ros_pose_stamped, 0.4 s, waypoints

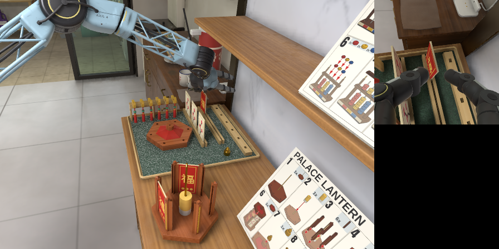R 1031 -78 967, 56 39 -73, 71 -69 17, 22, tips 0 -24 176, 30 125 157, 0 22 178, -30 122 159. Base. Camera 174 -806 1533, 59 57 -57, 71 -70 3
pose: {position: {x: 1.0310, y: -0.0776, z: 0.9668}, orientation: {x: -0.843, y: -0.391, z: -0.363, w: 0.066}}
gripper: {position: 0.0224}
thumb: {thumb_x: 0.0000, thumb_y: -0.0239, thumb_z: 0.1756}
index: {index_x: 0.0303, index_y: 0.1245, index_z: 0.1571}
middle: {middle_x: 0.0000, middle_y: 0.0219, middle_z: 0.1779}
ring: {ring_x: -0.0303, ring_y: 0.1223, ring_z: 0.1592}
base: {forward: 0.0000, left: 0.0000, turn_left: 0.000}

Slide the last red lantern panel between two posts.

pose: {position: {x: 1.0623, y: -0.0515, z: 0.9457}, orientation: {x: -0.804, y: -0.485, z: -0.332, w: 0.083}}
gripper: {position: 0.0227}
thumb: {thumb_x: 0.0000, thumb_y: -0.0242, thumb_z: 0.1755}
middle: {middle_x: 0.0000, middle_y: 0.0223, middle_z: 0.1779}
ring: {ring_x: -0.0303, ring_y: 0.1256, ring_z: 0.1559}
base: {forward: 0.0001, left: 0.0000, turn_left: 0.000}
